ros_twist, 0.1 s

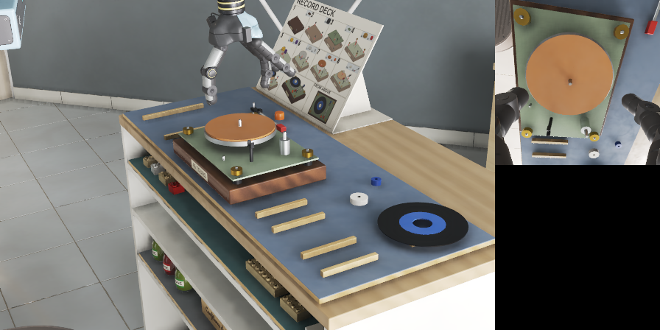R 632 9 196, 5 0 -100, 95 32 5, 119, tips 0 -74 177, 30 122 159, 0 68 178, -30 124 158. Base. Camera 290 -1661 795, 19 89 -42, 97 -22 -4

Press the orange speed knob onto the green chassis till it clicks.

twist: {linear: {x: 0.057, y: 0.085, z: 0.001}, angular: {x: -0.06, y: -0.07, z: 0.54}}
gripper: {position: 0.102}
thumb: {thumb_x: 0.000, thumb_y: 0.023, thumb_z: 0.005}
index: {index_x: 0.000, index_y: 0.000, index_z: 0.000}
middle: {middle_x: 0.000, middle_y: -0.033, middle_z: 0.000}
ring: {ring_x: 0.000, ring_y: 0.000, ring_z: 0.000}
cmd_vel: {linear: {x: 0.000, y: 0.000}, angular: {z: 0.00}}
